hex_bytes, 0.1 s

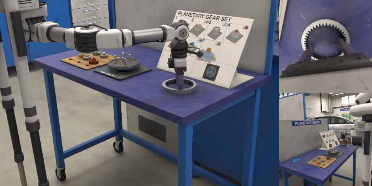R 147 533 1423, 1 100 -1, 1 -1 -100, 83. Base. Camera 549, -1 37 93, 100 4 0

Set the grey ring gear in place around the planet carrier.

80080080080080080013F800800800
